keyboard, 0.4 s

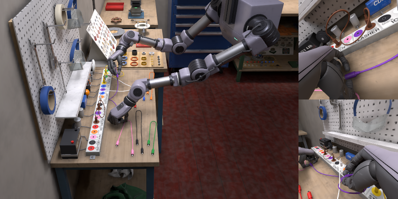R -184 875 1571, 19 77 -61, -85 -18 -49, 3, tips 15 38 124, 21 56 125, 5 56 125, -12 43 56, -28 40 51. L -156 1003 1255, 0 100 -1, 95 0 31, 10, tips 15 -29 108, 22 -64 110, 5 -43 74, -11 -40 66, -27 -38 59. Base. Camera 1000, 0 56 83, 100 0 0

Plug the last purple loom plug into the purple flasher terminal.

R> x3 L> d1 w1 x8 thumb 0 -6 0 index -2 8 -1
